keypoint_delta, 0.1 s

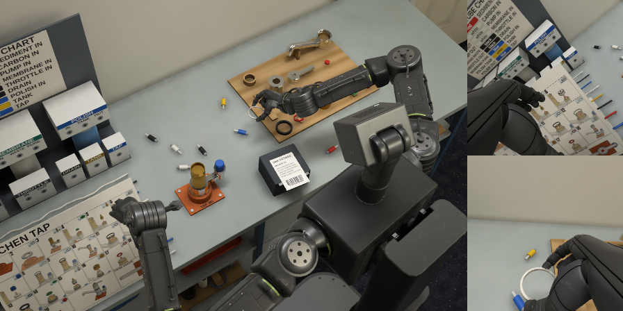R 78 1479 1140, -56 82 -11, -20 0 98, 30, tips 12 10 104, 13 66 105, 6 38 53, -9 36 47, -18 35 43. L -226 1296 665, 0 100 0, 65 0 -76, 81, tips 13 10 103, 18 -89 104, 3 -90 105, -11 -90 102, -24 -88 86. Base. Camera 1597, 0 83 55, 100 -1 0

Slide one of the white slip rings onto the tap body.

R456474471522499480509499443t500508499i501491499m500500500r500500500l500500500 L500500500500500500500500500 B500500500
